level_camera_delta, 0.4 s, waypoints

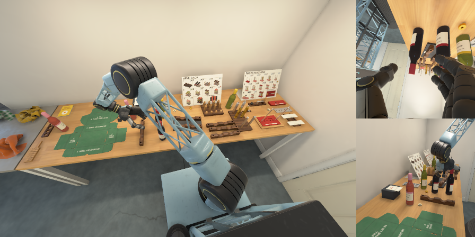R -253 687 527, 77 63 -4, -3 11 99, 91, tips 0 -58 175, 30 56 178, 0 56 178, -30 56 178. Base. Camera 921, 0 78 62, 100 0 0

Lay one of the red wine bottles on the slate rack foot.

R506587499512506482501t500500500i500500500m500500500r500500500
